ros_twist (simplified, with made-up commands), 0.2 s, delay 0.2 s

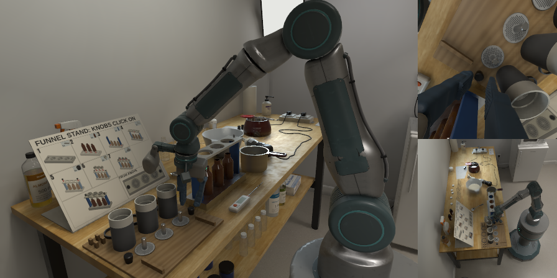R 499 24 58, 16 -8 -98, 94 32 13, 30. Base. Camera 29 628 484, 50 -81 -29, -86 -52 -4

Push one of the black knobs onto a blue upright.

twist: {linear: {x: -0.004, y: -0.008, z: -0.071}, angular: {x: 0.02, y: 0.04, z: -0.04}}
gripper: {position: 0.030}
cmd_vel: {linear: {x: 0.000, y: 0.000}, angular: {z: 0.00}}
